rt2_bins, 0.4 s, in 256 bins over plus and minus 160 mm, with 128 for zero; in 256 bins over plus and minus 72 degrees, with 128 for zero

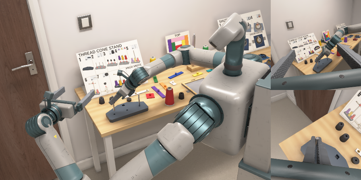R 706 21 109, 64 23 -73, 34 -94 0, 6. L 556 340 395, 36 -93 -9, -93 -37 3, 128. Base. Camera -315 947 1019, 57 -63 -52, -76 -64 -6

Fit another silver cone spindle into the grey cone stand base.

0 129 128 109 128 128 128 255 128 128 128 128 128 128 0 128 128 128
